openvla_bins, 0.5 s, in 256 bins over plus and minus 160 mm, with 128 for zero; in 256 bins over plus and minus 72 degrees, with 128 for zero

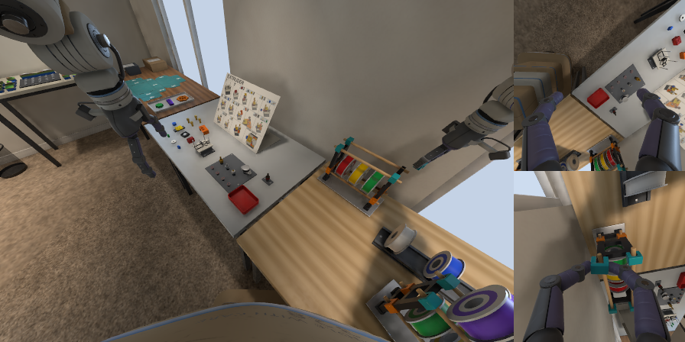R 510 -24 528, -9 55 83, -90 31 -30, 19, tips 0 -18 145, 0 18 146. L -255 -50 438, 1 53 85, -9 -84 53, 115, tips 0 66 146, 0 -65 146. Base. Camera 1398, 0 -67 -74

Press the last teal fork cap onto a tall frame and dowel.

117 125 147 132 114 113 9 128 128 128 128 128 128 128 128 128 128 128 128 233 128 128 128 128 128 128 128 128 128
